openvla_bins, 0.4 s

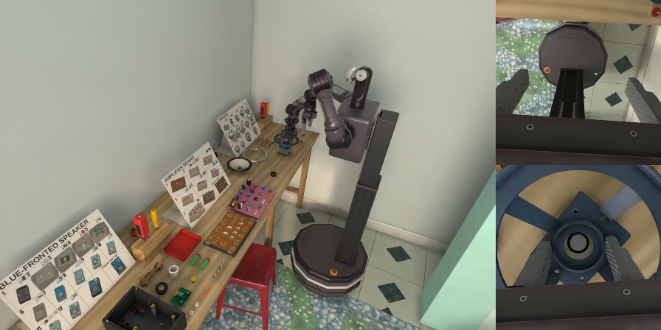R 269 -152 2144, -10 67 74, 95 -16 27, 61. L 350 -219 1810, -3 83 56, 48 -48 73, 110. Base. Camera 1964, 3 -82 -57

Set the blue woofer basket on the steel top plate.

128 132 128 128 128 128 111 128 128 128 128 128 128 255 128 128 128
